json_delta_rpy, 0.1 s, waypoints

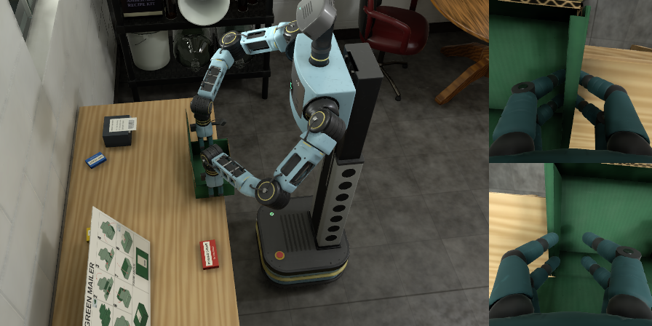R 452 -88 873, 0 -1 -100, -9 100 -1, 29, tips 19 -22 131, 19 23 131, -19 23 131, -19 -23 131. L 432 116 813, 0 0 -100, -9 100 0, 3, tips 18 9 130, 19 -10 130, -19 -13 130, -19 6 130. Base. Camera 469 1278 2395, -8 -63 -77, -99 12 1

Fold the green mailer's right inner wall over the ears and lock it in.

{"right": {"position": {"x": -0.6, "y": -0.3, "z": -7.5}, "rotation": {"roll": 0.8, "pitch": -0.3, "yaw": -0.5}, "grip": 0.29, "thumb": {"thumb_x": 0.0, "thumb_y": -3.9, "thumb_z": 3.0}, "index": {"index_x": 0.0, "index_y": -0.2, "index_z": 0.0}, "middle": {"middle_x": 0.0, "middle_y": -0.4, "middle_z": 0.4}, "ring": {"ring_x": 0.0, "ring_y": -1.1, "ring_z": 0.4}}, "left": {"position": {"x": 1.0, "y": -0.9, "z": -0.5}, "grip": 0.00, "thumb": {"thumb_x": 0.0, "thumb_y": -25.3, "thumb_z": -15.5}, "index": {"index_x": 0.0, "index_y": 37.4, "index_z": -27.8}, "middle": {"middle_x": 0.0, "middle_y": 35.2, "middle_z": -23.7}, "ring": {"ring_x": 0.0, "ring_y": -34.3, "ring_z": -27.7}}, "base": {"forward": 0.2, "left": 0.6, "turn_left": 0.0}}
